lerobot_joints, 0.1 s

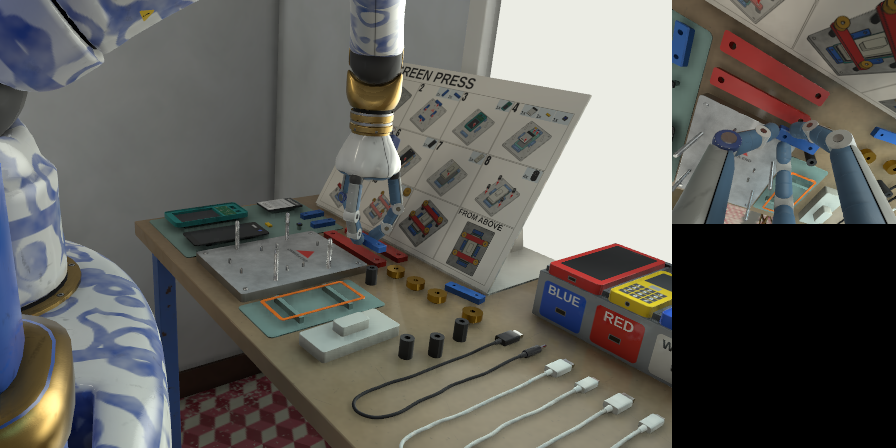R joints -86 -57 -129 92 -52 56 140, 309 -446 45, 0 -1 -100, -97 -25 0, 15, tips 0 -15 146, 14 8 146, -13 7 146. Torso joints 526. Base. Camera -441 -117 359, 88 -33 -35, -33 -94 6
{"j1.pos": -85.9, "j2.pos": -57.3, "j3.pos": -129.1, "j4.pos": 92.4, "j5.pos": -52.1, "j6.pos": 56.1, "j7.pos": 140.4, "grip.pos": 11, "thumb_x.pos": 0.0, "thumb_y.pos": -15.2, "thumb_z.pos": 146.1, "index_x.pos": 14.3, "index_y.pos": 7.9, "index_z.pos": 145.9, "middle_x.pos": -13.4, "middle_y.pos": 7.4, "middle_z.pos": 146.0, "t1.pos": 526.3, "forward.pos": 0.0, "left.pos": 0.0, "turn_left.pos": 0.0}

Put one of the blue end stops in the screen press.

{"j1.pos": -89.3, "j2.pos": -55.5, "j3.pos": -128.9, "j4.pos": 96.2, "j5.pos": -51.9, "j6.pos": 54.6, "j7.pos": 146.6, "grip.pos": 0, "thumb_x.pos": 0.0, "thumb_y.pos": -11.0, "thumb_z.pos": 144.7, "index_x.pos": 8.7, "index_y.pos": 5.1, "index_z.pos": 143.5, "middle_x.pos": -7.7, "middle_y.pos": 4.6, "middle_z.pos": 143.4, "t1.pos": 526.3, "forward.pos": 0.0, "left.pos": 0.0, "turn_left.pos": 0.0}
